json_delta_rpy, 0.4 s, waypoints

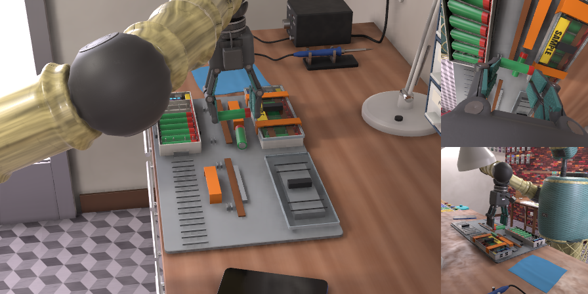R 703 163 83, 5 -6 -100, 100 7 5, 64. Camera 618 -1033 713, 4 86 -51, 100 -6 -2

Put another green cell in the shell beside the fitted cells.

{"arm": {"position": {"x": -75.4, "y": 64.5, "z": -0.9}, "rotation": {"roll": 2.8, "pitch": -1.2, "yaw": 0.0}, "grip": 0.49}}
